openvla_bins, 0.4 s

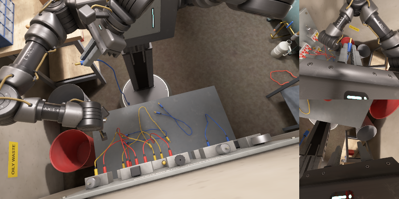R -250 80 845, -20 -1 98, -77 62 -15, 45. L -172 -110 476, -67 55 49, -46 -83 31, 10. Base. Camera 1078, -4 -33 -94

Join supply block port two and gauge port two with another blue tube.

195 116 145 164 113 168 105 127 127 127 128 127 127 0 128 128 128
